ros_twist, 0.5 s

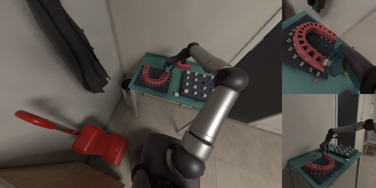R 669 172 863, 0 0 -100, 8 100 0, 15, tips 15 26 124, 15 68 125, 6 45 63, -10 43 56, -22 41 51. Base. Camera 10 178 1416, 52 19 -83, 34 -94 0

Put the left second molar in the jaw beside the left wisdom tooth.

twist: {linear: {x: -0.027, y: -0.031, z: 0.081}, angular: {x: 0.00, y: 0.00, z: -0.25}}
gripper: {position: 0.024}
thumb: {thumb_x: 0.000, thumb_y: -0.011, thumb_z: 0.000}
index: {index_x: 0.000, index_y: 0.009, index_z: 0.000}
middle: {middle_x: 0.000, middle_y: -0.001, middle_z: 0.020}
ring: {ring_x: 0.001, ring_y: -0.004, ring_z: 0.014}
little: {little_x: -0.001, little_y: -0.004, little_z: 0.010}
cmd_vel: {linear: {x: 0.000, y: 0.000}, angular: {z: 0.000}}
